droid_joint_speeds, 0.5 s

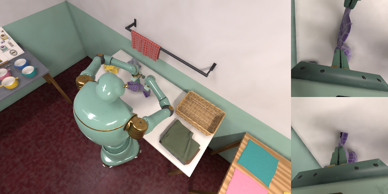R joints 69 15 -75 91 87 -103 12, 498 -1 157, 22 14 -97, -98 0 -22, 2. L joints 82 37 -92 103 93 -84 2, 494 126 154, 20 -13 -97, -98 0 -21, 2. Torso joints 368. Base. Camera -155 -414 1288, 43 29 -86, 64 -77 6

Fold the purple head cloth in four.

[-0.16, 0.26, -0.01, 0.22, -0.18, 0.14, -0.09, 1.00, -0.11, -0.21, -0.05, -0.06, -0.23, 0.05, 0.19, 1.00, 0.000, 0.000, 0.000, 0.000]
